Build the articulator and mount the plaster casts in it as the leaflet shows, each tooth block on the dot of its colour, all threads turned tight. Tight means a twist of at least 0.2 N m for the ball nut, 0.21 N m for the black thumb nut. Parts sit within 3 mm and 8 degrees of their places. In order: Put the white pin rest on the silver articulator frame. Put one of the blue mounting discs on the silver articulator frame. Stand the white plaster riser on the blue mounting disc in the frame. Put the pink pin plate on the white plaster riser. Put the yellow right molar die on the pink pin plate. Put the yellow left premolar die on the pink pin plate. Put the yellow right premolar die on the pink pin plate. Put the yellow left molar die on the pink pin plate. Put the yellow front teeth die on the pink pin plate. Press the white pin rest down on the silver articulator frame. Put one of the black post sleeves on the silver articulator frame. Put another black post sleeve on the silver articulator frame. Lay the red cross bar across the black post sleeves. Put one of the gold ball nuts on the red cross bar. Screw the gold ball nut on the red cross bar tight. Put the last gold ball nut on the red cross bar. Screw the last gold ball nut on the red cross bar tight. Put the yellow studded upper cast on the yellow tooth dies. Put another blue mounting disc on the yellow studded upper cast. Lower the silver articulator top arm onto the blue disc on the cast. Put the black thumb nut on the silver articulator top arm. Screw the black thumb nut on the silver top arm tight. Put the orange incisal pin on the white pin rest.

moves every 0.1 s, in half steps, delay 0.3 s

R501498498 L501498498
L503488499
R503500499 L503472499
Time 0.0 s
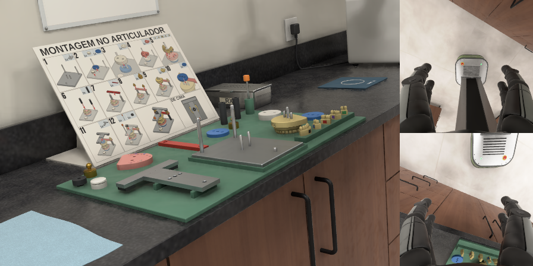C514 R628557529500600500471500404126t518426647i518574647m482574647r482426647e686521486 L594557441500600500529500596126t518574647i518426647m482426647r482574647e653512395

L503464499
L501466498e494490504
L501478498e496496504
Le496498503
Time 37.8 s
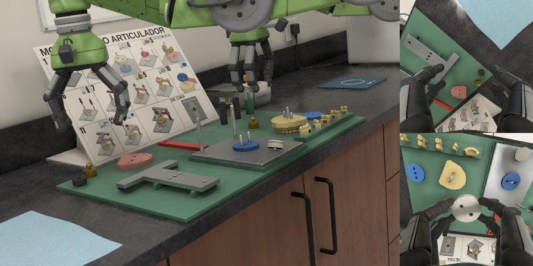C514 R522546537500600500451500413043t519471646i518530646m482529646r482471646e593508517 L446543474500600500400500504083t518550646i518450646m482450646r482550646e517500450

R481532421497458501500
R485548436499466502500
R488552452499474502500
R493550461499480502500
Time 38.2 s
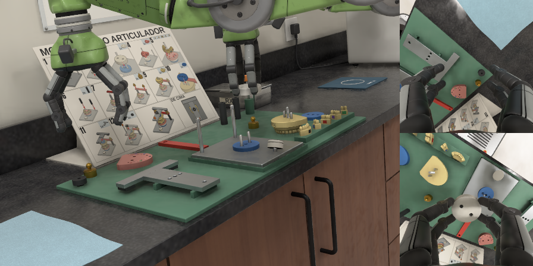C514 R516546516501600500486500401043t519471646i518530646m482529646r482471646e589507508 L446543474500600500400500504083t518550646i518450646m482450646r482550646e517500450

R496538473499486502500
R499524484499492502500
R501510494
hold
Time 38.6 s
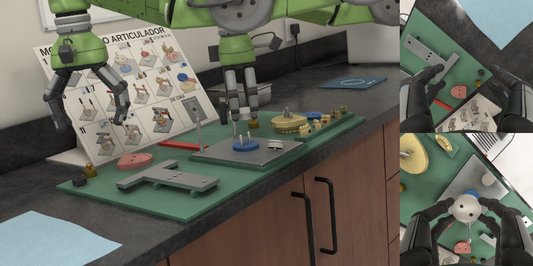C514 R513557506501600500505500400043t519471646i518530646m482529646r482471646e589512505 L446543474500600500400500504083t518550646i518450646m482450646r482550646e517500450

hold
hold
hold
R504506500
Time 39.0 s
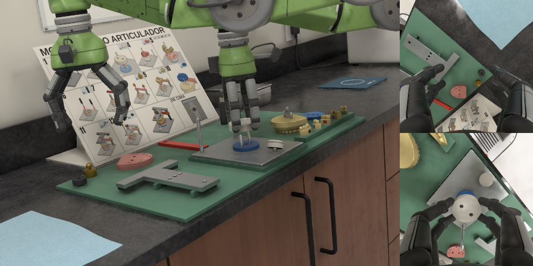C514 R513560505500600500507500400043t519471646i518530646m482529646r482471646e589512504 L446543474500600500400500504083t518550646i518450646m482450646r482550646e517500450

R504512500502498501500
R504516500
R503512499
R502508501
hold
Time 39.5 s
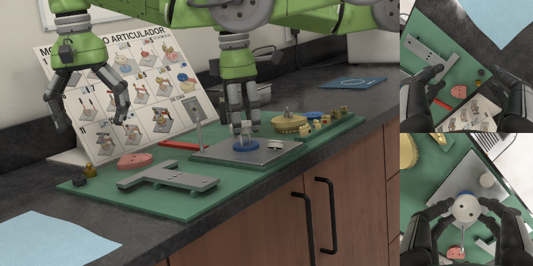C514 R513561505500600500508500400043t519471646i518530646m482529646r482471646e589513504 L446543474500600500400500504083t518550646i518450646m482450646r482550646e517500450

hold
R504498500
R504500500
R504510500
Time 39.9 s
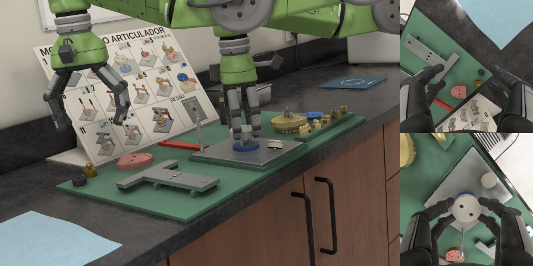C514 R513563505500600501508501400043t519471646i518530646m482529646r482471646e589514504 L446543474500600500400500504083t518550646i518450646m482450646r482550646e517500450

R503522499
R503524499
R503520499t500507499i501490498m501490498r501509498
Rt500502499i500497499m500497499r500503499
Rt500499500i500501500m500501500r500499500
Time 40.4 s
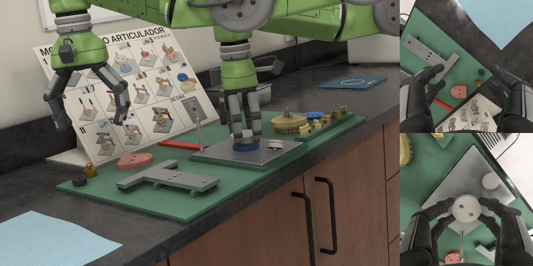C514 R513567505500600501508501400043t519471646i518530646m482529646r482471646e590515504 L446543474500600500400500504083t518550646i518450646m482450646r482550646e517500450

Rt500499500i500501500m500501500r500499500
R504502502t500498500i500502500m500502500r500498500
Rt500498500i500502500m500502500r500498500
Rt500494500i500506500m500506500r500494500
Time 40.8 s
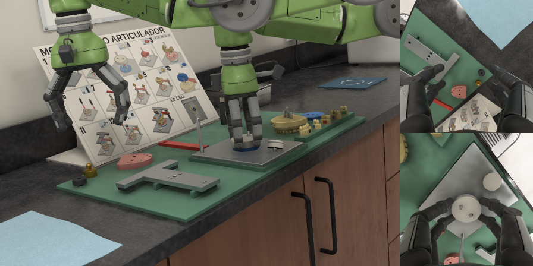C514 R513568505500600501508501400045t519469646i518531646m482530646r482470646e590516504 L446543474500600500400500504083t518550646i518450646m482450646r482550646e517500450

Rt500494500i500506500m500507500r500494500
Rm500505500
hold
Rt499499500
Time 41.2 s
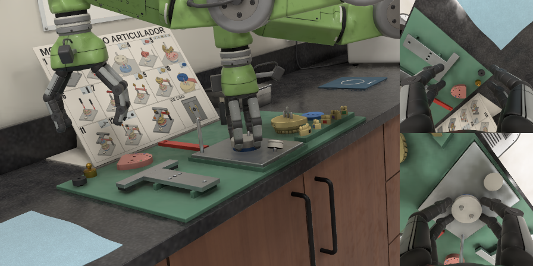C514 R513569505500600501508501400055t519464647i518536646m482535646r482465646e590516504 L446543474500600500400500504083t518550646i518450646m482450646r482550646e517500450

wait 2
R503482499 L507506513
R504466500 L512514530
R504452502 L516526553
R505448503t500503500i500497500m500498500r500502500 L521536571
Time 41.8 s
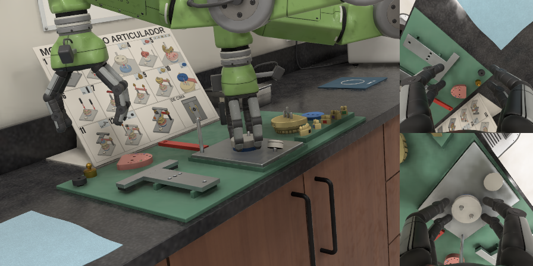C514 R513568505500600501508501400060t518462646i518538646m482537646r482463646e590516504 L446543474500600500400500504083t518550646i518450646m482450646r482550646e517500450

R511456510500496500500t500508500i500492500m500492500r500508500 L523546583
R518470518500494500500t500512500i500488500m500488500r500512500 L523550588
R524468523501490498500t500512500i500488500m500488500r500511500 L523548588
R530458530499486497500t500504500i500496500m500496500r500503500 L524546586
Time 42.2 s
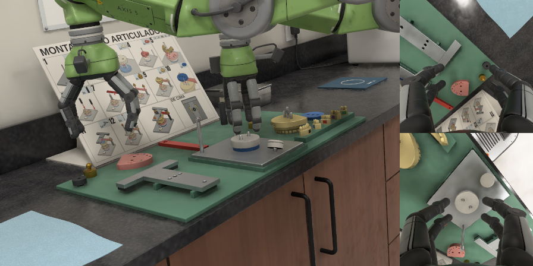C514 R513559505499600501508501400058t518463647i518537646m482537646r482463646e589513504 L449550486501600500400501504083t518550646i518450646m482450646r482550646e518503455

R536460536498484499500t500509498i500487497m500487497r500513497 L521540573
R541468543500482500500t500502500i500499500m500499500r500501500 L517532560
R555478556501476498500t500503501i500497501m500497501r500503501 L513520542
R566484569501468498500t500508498i500490498m500490498r500510498e551480523 L512512526e499500511
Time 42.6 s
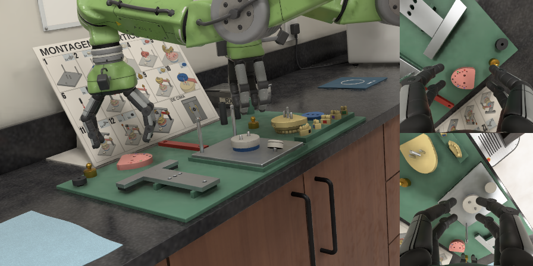C514 R519550512499600500518500402033t518475646i518525646m482525646r482475646e594510507 L454562506501600499400501504083t518550646i518450646m482450646r482550646e519505466

R573490577501466498500t500519492i500473489m500473489r500527489e531486513 L507504513e501498507
R574492580501464498500t500502500i500497500m500497500r500503500
R573492581500464500500t500492503i500509504m500510504r500491504
R575492582500464500500i500516506m500515506r500485506
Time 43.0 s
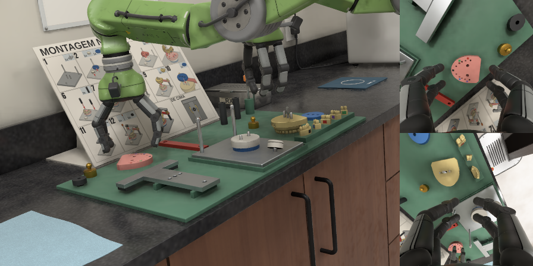C514 R530547523499600500535500406019t518483645i518517645m482517645r482483645e601508510 L455565513501600500400501504083t518550646i518450646m482450646r482550646e519505469

R574492580501466498500m500509502
R570494575501466498500
R561494566501470498500r500499500
R551496555501476498500
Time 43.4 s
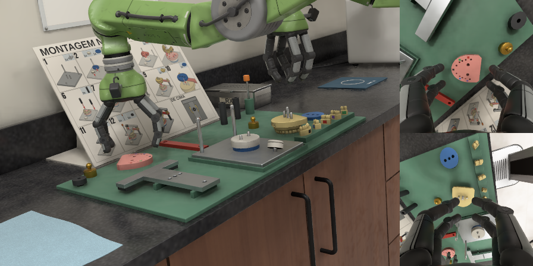C514 R545545540498600500558501418024t518479647i518519646m482520647r482480647e613508514 L455565513500600500400500504083t518550646i518450646m482450646r482550646e519505469

R538496537501484498500
R524498523501490498500
R513500511
hold
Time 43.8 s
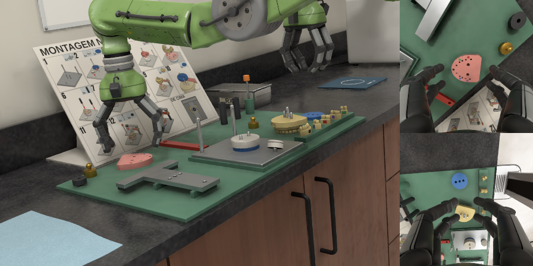C514 R557544554499600499573500432027t518479647i518521647m482522646r482479647e621505516 L455565513500600500400500504083t518550646i518450646m482450646r482550646e519505469

R503498499
hold
hold
hold
hold
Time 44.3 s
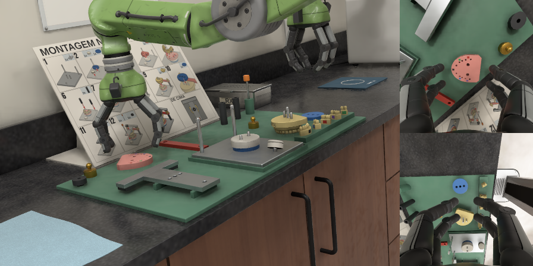C514 R558544555500600500575500434027t518479647i518521647m482522646r482479647e622504516 L455565513500600500400500504083t518550646i518450646m482450646r482550646e519505469

L502496496
hold
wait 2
L503510499
L503522499
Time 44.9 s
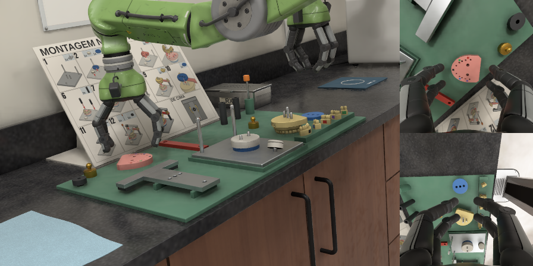C514 R558544555500600500575500433027t518479647i518521647m482522646r482479647e622504516 L455565513500600500400500504083t518550646i518450646m482450646r482550646e519505469

L503528499
L503528499
L503526499
L503520499
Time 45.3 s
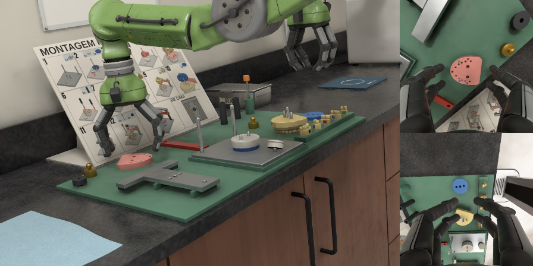C514 R558544555500600500575500433027t518479647i518521647m482522646r482479647e622504516 L455568513500600500400500504083t518550646i518450646m482450646r482550646e519505469

L503510499
hold
hold
Lt500497500i500503500m500503500r500497500
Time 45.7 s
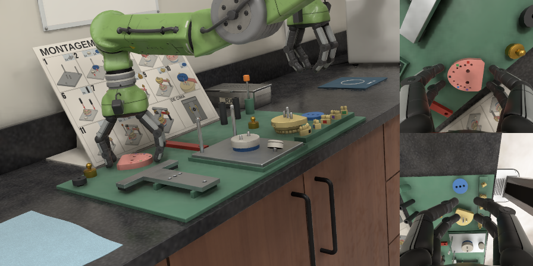C514 R558544555500600500575500433027t518479647i518521647m482522646r482479647e622504516 L455573513500600500400500504083t518550646i518450646m482450646r482550646e519506469

Lt500494500i500505500m500506500r500494500
Lt500495500i500505500
Li500505500m500505500r500494500
Lt500499500i500505500m500505500r500495500
Lt500499500i500505500m500505500r500495500
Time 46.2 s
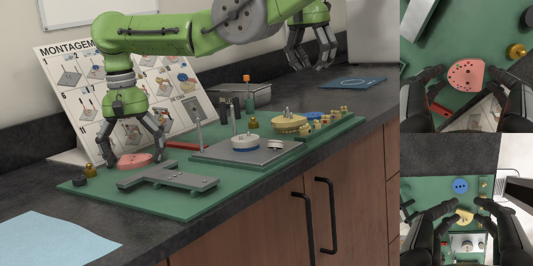C514 R558544555500600500575500433027t518479647i518521647m482522646r482479647e622504516 L455574513500600500400500504079t518547646i518452646m482452646r482548646e519506469

Lt500496500i500505500m500505500r500495500
Lt500495500i500505500m500505500r500495500
Lt500495500i500505500m500505500r500495500
Lt500495500i500505500m500505500r500495500
Lt500498500i500503500m500503500r500497500
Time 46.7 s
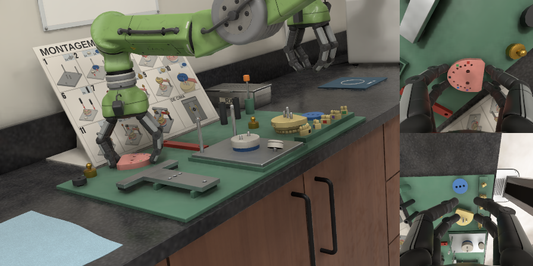C514 R558544555500600500575500433027t518479647i518521647m482522646r482479647e622504516 L455573513500600500400500504065t518541646i518461646m482460646r482541646e519506469

Lt500493499i500511499m500511499r500488499
Lt500487498i500519497m500519497r500480497
Lt500485498i500522496m500522496r500478496
hold
Li500520496
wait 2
L503482499
L504462497
L511444496499502502500
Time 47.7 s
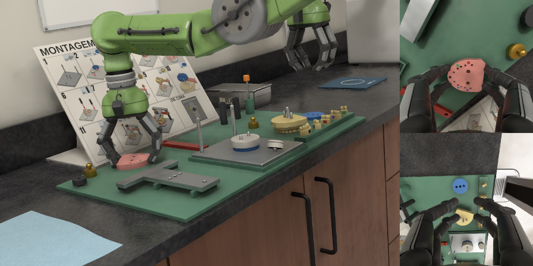C514 R558544555500600500575500433027t518479647i518521647m482522646r482479647e622504516 L455573513500600500400500504059t518539646i518463647m482463647r482539646e519506469

L524436496498506499500
L547428495498514499500
L565422490500522500500
L580420488500526500500
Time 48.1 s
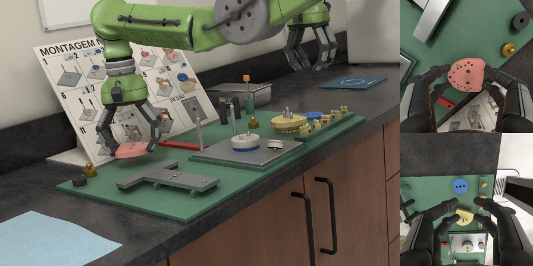C514 R558544555500600500575500433027t518479647i518521647m482522646r482479647e622504516 L457564512500600500400500506059t518539646i518463647m482463647r482539646e521506468

L583422490499528497500
L588432490497530496500
L590446489497530496500
L597470486497532496500
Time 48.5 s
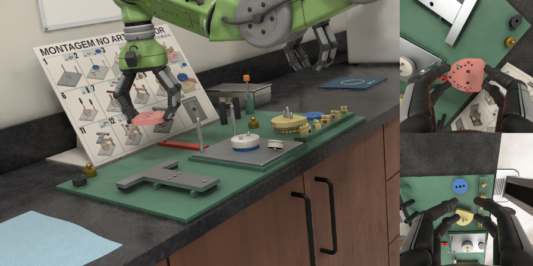C514 R558544555500600500575500433027t518479647i518521647m482522646r482479647e622504516 L472547510499600501403498523059t518539646i518463647m482463647r482539646e531508464

L601492486497534496500
L598508487497534496500
L591518487499530497500
L577540489499526497500
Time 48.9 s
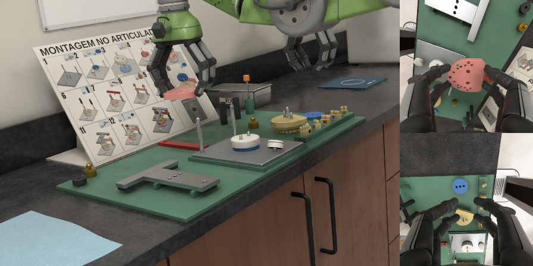C514 R558544555500600499575500433027t518479647i518521647m482522646r482479647e621504516 L489540508499600500409499542059t518539646i518463647m482463647r482539646e541505460

L561560490496520498500
L548570493496516498500
L537564494499512497500
L525548495501508498500
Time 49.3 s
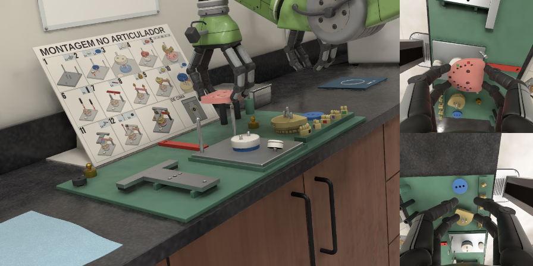C514 R559544555500600500575500433027t518479647i518521647m482522646r482479647e621504516 L506546505500600500420500560059t518539646i518463647m482463647r482539646e554509453

L518532496501506498500
L511514496
hold
L501498498
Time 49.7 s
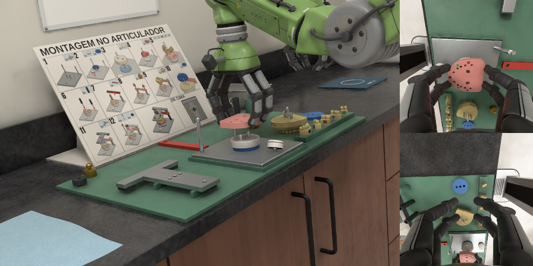C514 R558544555500600500575500433027t518479647i518521647m482522646r482479647e621504516 L513559504501600499425501566059t518539646i518463647m482463647r482539646e560519448

hold
hold
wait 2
L502506501499500502500
L502514501
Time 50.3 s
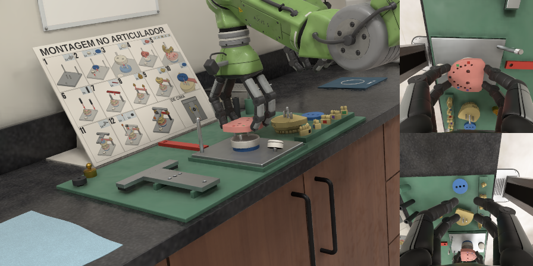C514 R558544555500600500575500433027t518479647i518521647m482522646r482479647e621504516 L514559504501600499425501566059t518539646i518463647m482463647r482539646e560519448

L502516501
L500514500
L501508498
L501502498
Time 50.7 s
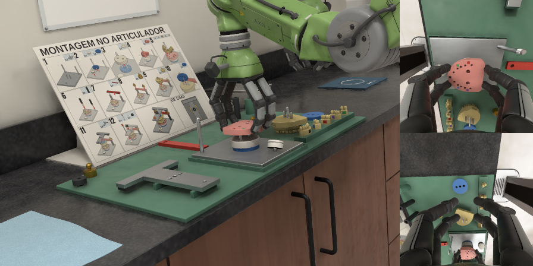C514 R558544555500600500575500433027t518479647i518521647m482522646r482479647e621504516 L514562505500600499425501566059t518539646i518463647m482463647r482539646e561521448

hold
hold
L501506498
L501512498t500490498i500516497m500516497r500484497
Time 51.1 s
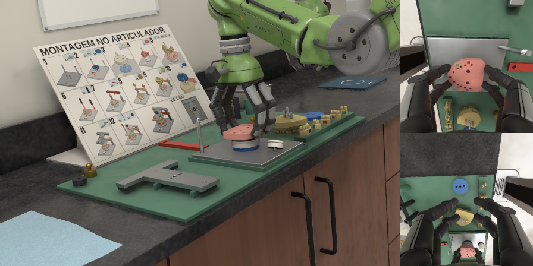C514 R558544555500600500575500433027t518479647i518521647m482522646r482479647e621504516 L513563505500600499425501566059t518538646i518463647m482463647r482538646e561521448

L503510499t500497500i500505500m500505500r500495500
Lt500501500i500499500m500499500r500501500
Li500499500m500499500
Lt500502500i500499500m500499500r500502500
Lt500502500i500498500m500498500r500502500
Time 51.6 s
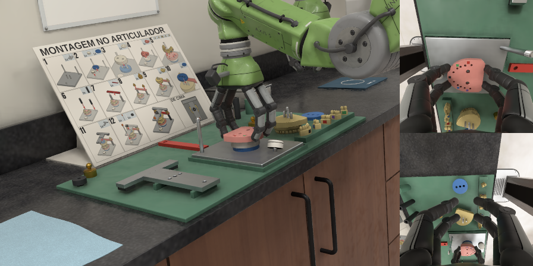C514 R558544555500600500575500433027t518479647i518521647m482522646r482479647e621504516 L513565505500600499425501566060t518539646i518463647m482463647r482538646e561522448

L501500498t500506500i500493500m500494500r500506500
Lt500507500i500489500m500490500r500508500
Li500492500m500492500r500506500
Li500496500m500496500
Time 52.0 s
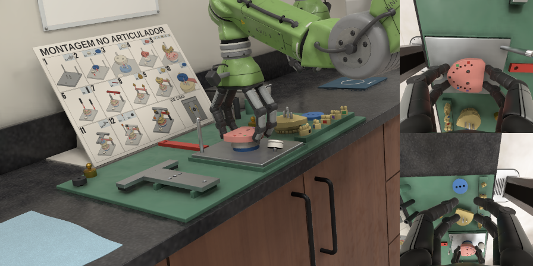C514 R558544555500600500575500433027t518479647i518521647m482522646r482479647e621504516 L513565505500600499425501566065t518541647i518461647m482461647r482541646e561522448

hold
hold
hold
hold
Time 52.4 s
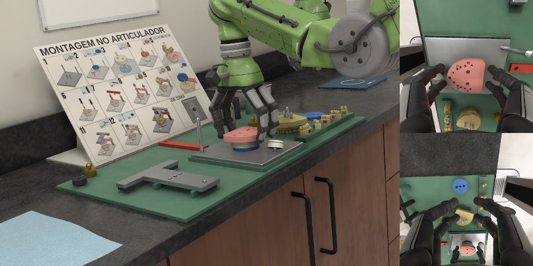C514 R558544555500600500575500433027t518479647i518521647m482522646r482479647e621504516 L513565505500600499425501566080t518548647i518452647m482452647r482548646e561522448

L501500498
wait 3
R504504497500510500500t500502499i500498499m500498499r500503499 L503482499
R504508496500524500500t500507498i500490497m500490497r500510497 L501464498
R507514490499544502500t500502499i500498499m500498499r500503499 L498448499500498500500
R511520487498560504500t500507498i500490497m500491497r500510497 L491440496500494500500
R512524486498568504500t500498501i500503502m500503502r500496502 L477430488500484500500
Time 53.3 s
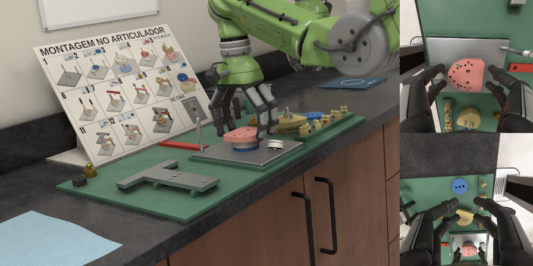C514 R559545555500600500569500428022t518481646i518519646m482519646r482482646e622505516 L513562505500600499425501566080t518548647i518452647m482452647r482548646e561521448

R512526486498572504500 L459426479500470500500
R510526485498576504500r500494502 L436438468500456500500
R510526485498576504500 L418458459500444500500e462444505
R510526485501576503500 L406478455500436500500e455454504
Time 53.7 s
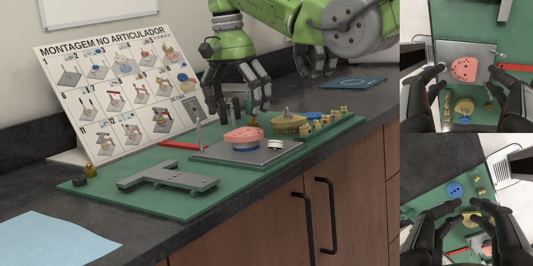C514 R561550552497600499528500404018t518483646i518516646m482517646r482484646e624513514 L508548502500600499418501557080t518548647i518452647m482452647r482548646e557512450

R512528486501574503500e524512483 L402490454499434502500
R512528486501574503500 L402498454499434502500e445482504
R510522485500572504500e511506492 L401498453501432503500e440484504
R511524487501562503500 L402504454501432503500
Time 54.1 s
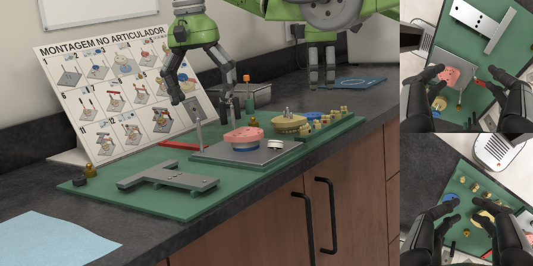C514 R562555550495600502480500402021t518481646i518518647m482519647r482481647e627519513 L492543495501600500402501522080t518548647i518452647m482452647r482548646e551504450

R509518491503552504500 L402500454500432504500
R506512492501538503500 L402500454498434504500
R505508494500524500500 L406502455498436504500
R504504497500512500500 L418500463501444503500
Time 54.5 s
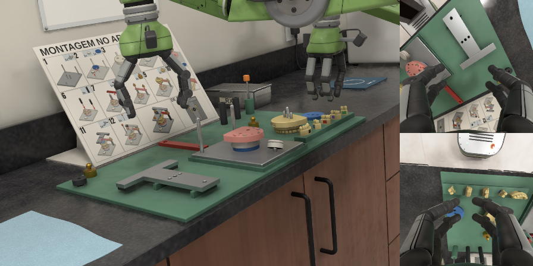C514 R564561547494600506434500425021t518481646i518518647m482519647r482481647e632523509 L468542484501600500405501467080t518548647i518452647m482452647r482548646e534501451

L433500469500454504500
L453498477500466504500
L471498486500478504500
L489498495501490503500
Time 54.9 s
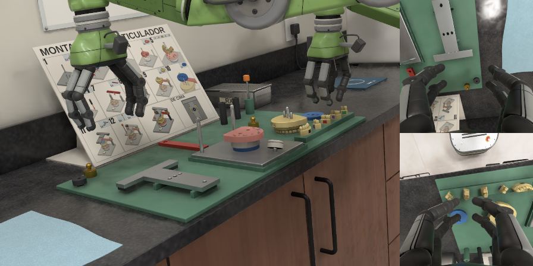C514 R564562547494600506425500433021t518481646i518518647m482519647r482481647e633524508 L450543476501600500426501432080t518548647i518452647m482452647r482548646e520499451

hold
hold
hold
hold
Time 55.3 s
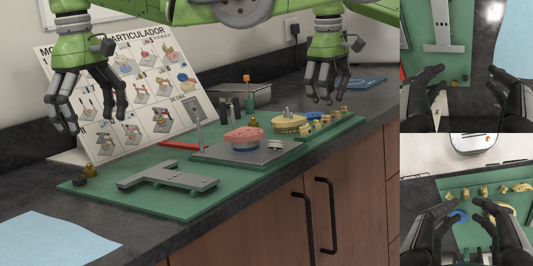C514 R564562547494600506426500433021t518481646i518518647m482519647r482481647e633524508 L446543474500600500434500425080t518548647i518452647m482452647r482548646e517499450

hold
L504498502
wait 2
L504498500
hold
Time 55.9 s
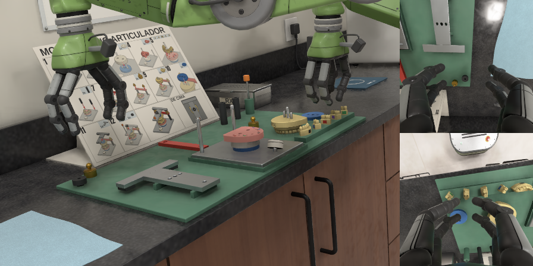C514 R564562547494600506426500433021t518481646i518518647m482519647r482481647e633524508 L446543474500600500433500425080t518548647i518452647m482452647r482548646e518499450

R503506499500502500500
R503516499
R503526499500502500500
R503528499
R504528500
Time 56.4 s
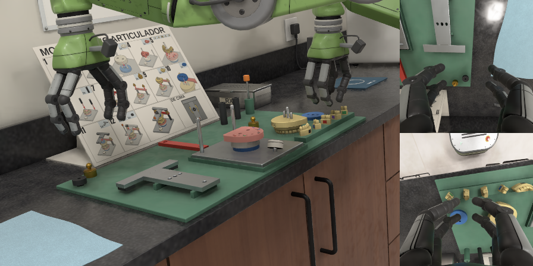C514 R564563547494600506425500434021t518481646i518518647m482519647r482481647e633524508 L446543474500600500433500425080t518548647i518452647m482452647r482548646e518499450

R504524500
R503518499
hold
R503504499i500502500
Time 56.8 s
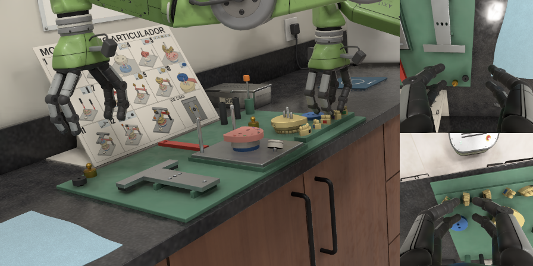C514 R565569547495600506425500434021t518481646i518518647m482519647r482481647e634527508 L446543474500600500433500425080t518548647i518452647m482452647r482548646e518499450

hold
Rt500504500i500497500m500495500r500505500
Ri500497501
Rt500504500m500495500r500505500
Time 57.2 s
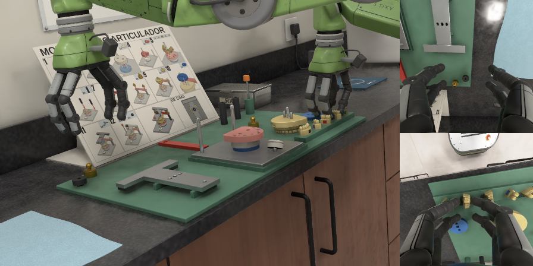C514 R564570547494600506425499434019t518481646i518516646m482519647r482481647e634527508 L446543474500600500433500425080t518548647i518452647m482452647r482548646e518499450

Rt500504500i500496500m500495500r500505500
Rt500504500i500495500m500495500r500505500
Rt501500500i500499500m500495500r500505500
Rt500499500m500495500r500505500
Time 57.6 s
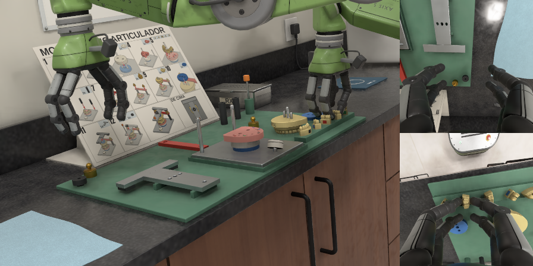C514 R564570546494600506425500434013t518485646i518514647m482514647r482486647e634528508 L446543474500600500433500425080t518548647i518452647m482452647r482548646e518499450

Rm500495500r500505500
Rm500495500r500505500
Rt500504499i500494498m500496498r500504498
Rt500507497i500489496m500492495r500508495
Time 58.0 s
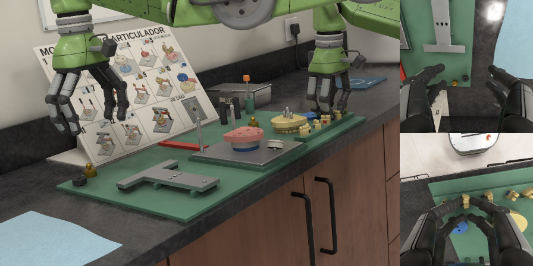C514 R564570546494600506425500434012t518485647i518513647m482508647r482492647e634528508 L446543474500600500433500425080t518548647i518452647m482452647r482548646e518499450

Rt500508497m500491495r500509495
Rt500508497i500489496
hold
hold
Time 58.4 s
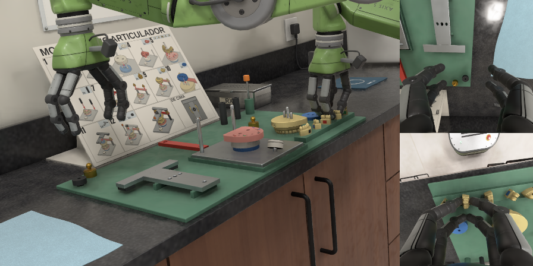C514 R564570546494600506425500434009t518487646i518512646m482506646r482494646e634528508 L446543474500600500433500425080t518548647i518452647m482452647r482548646e518499450

R502482501
R501466498
R487456489
R470454479
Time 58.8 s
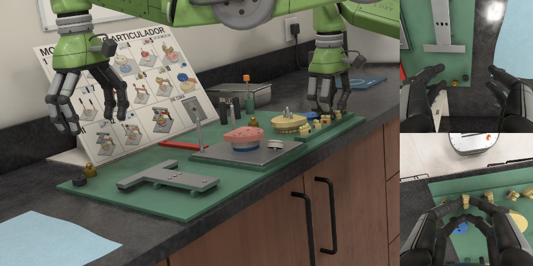C514 R564569546494600506425500434009t518487646i518512646m482506646r482494646e634527508 L446543474500600500433500425080t518548647i518452647m482452647r482548646e518499450

R449452463
R430454452
R417462443
R412474438500500500500
